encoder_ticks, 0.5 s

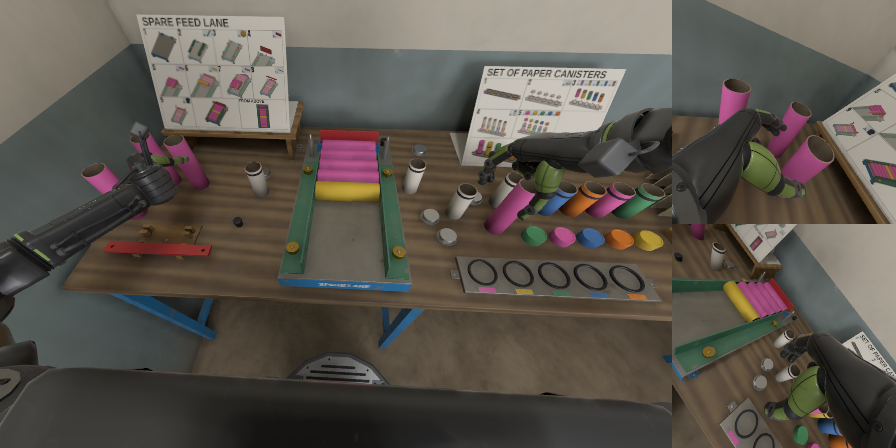R joints 126 82 -110 130 88 -65 27, 393 -269 293, 0 0 -100, 91 41 0, 70, tips 15 4 124, 24 89 125, 6 90 125, -10 40 66, -21 39 59. L joints 42 63 -55 94 2 -66 159, 599 490 161, 86 0 -50, 0 -100 0, 82, tips 15 2 125, 24 -95 125, 7 -95 125, -10 -40 66, -21 -39 59. Torso joints 470. Base. Head 3 55. Camera 94 4 608, 57 3 -82, 5 -100 0
3477,2978,798,3529,3050,1311,2351,70,15,4,124,24,89,125,6,90,125,-10,40,66,-21,39,59,2523,2765,1417,3115,2065,1302,3862,82,15,2,125,24,-95,125,7,-95,125,-10,-40,66,-21,-39,59,470,0,0,2048,2081,2672

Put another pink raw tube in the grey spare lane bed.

3477,2977,798,3528,3050,1311,2351,71,14,4,124,24,90,125,6,89,125,-10,40,66,-21,39,60,2535,2728,1417,3063,2054,1319,3849,75,15,-2,125,24,-91,125,7,-91,125,-10,-40,66,-21,-39,59,470,0,0,2048,2082,2672
